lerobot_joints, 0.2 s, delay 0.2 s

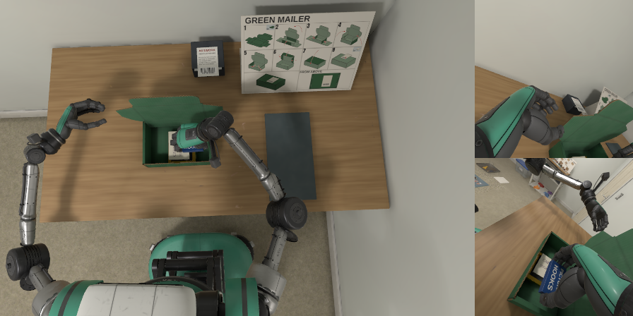R joints 78 29 -50 84 92 -88 -43, 547 -55 922, -1 0 -100, -1 100 0, 65, tips 15 5 125, 21 85 125, 4 86 126, -13 86 122, -27 82 109. L joints 47 51 -21 88 104 -43 31, 652 226 984, 15 -94 -31, -99 -15 -3, 32, tips 15 -23 125, 21 -70 125, 4 -70 126, -13 -71 122, -28 -72 109. Torso joints 177. Base. Camera 324 -196 1928, 18 -1 -98, -3 -100 0
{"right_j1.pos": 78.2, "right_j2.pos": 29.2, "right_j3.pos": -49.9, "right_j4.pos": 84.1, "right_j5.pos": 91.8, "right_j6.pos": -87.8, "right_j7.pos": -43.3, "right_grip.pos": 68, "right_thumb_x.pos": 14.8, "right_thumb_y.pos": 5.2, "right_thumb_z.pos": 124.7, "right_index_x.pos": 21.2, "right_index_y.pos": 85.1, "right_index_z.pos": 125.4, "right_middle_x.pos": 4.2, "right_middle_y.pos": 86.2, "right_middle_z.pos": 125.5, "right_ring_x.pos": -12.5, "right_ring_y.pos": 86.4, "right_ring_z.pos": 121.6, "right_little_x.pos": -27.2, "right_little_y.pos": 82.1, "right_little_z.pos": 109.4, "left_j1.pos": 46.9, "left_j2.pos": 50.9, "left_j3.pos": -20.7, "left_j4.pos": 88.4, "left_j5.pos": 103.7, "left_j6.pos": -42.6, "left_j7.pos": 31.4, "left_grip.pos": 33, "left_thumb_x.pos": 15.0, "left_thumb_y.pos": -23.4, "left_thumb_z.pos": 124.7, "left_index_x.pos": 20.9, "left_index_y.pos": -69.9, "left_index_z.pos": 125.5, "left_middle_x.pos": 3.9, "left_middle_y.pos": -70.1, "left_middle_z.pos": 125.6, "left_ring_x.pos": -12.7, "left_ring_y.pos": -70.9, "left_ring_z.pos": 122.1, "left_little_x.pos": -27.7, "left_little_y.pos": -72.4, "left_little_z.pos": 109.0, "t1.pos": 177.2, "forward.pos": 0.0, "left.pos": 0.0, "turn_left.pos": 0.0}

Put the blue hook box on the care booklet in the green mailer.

{"right_j1.pos": 79.0, "right_j2.pos": 20.4, "right_j3.pos": -53.0, "right_j4.pos": 77.5, "right_j5.pos": 87.3, "right_j6.pos": -83.7, "right_j7.pos": -42.7, "right_grip.pos": 53, "right_thumb_x.pos": 14.5, "right_thumb_y.pos": 18.3, "right_thumb_z.pos": 124.7, "right_index_x.pos": 21.1, "right_index_y.pos": 77.6, "right_index_z.pos": 125.3, "right_middle_x.pos": 4.2, "right_middle_y.pos": 82.9, "right_middle_z.pos": 125.3, "right_ring_x.pos": -12.5, "right_ring_y.pos": 84.9, "right_ring_z.pos": 121.6, "right_little_x.pos": -27.1, "right_little_y.pos": 82.9, "right_little_z.pos": 109.4, "left_j1.pos": 46.9, "left_j2.pos": 51.0, "left_j3.pos": -20.8, "left_j4.pos": 88.6, "left_j5.pos": 103.6, "left_j6.pos": -42.5, "left_j7.pos": 31.6, "left_grip.pos": 33, "left_thumb_x.pos": 15.1, "left_thumb_y.pos": -23.4, "left_thumb_z.pos": 124.7, "left_index_x.pos": 20.9, "left_index_y.pos": -70.4, "left_index_z.pos": 125.3, "left_middle_x.pos": 3.9, "left_middle_y.pos": -70.1, "left_middle_z.pos": 125.6, "left_ring_x.pos": -12.6, "left_ring_y.pos": -70.9, "left_ring_z.pos": 122.0, "left_little_x.pos": -27.8, "left_little_y.pos": -72.5, "left_little_z.pos": 109.0, "t1.pos": 177.2, "forward.pos": 0.0, "left.pos": 0.0, "turn_left.pos": 0.0}
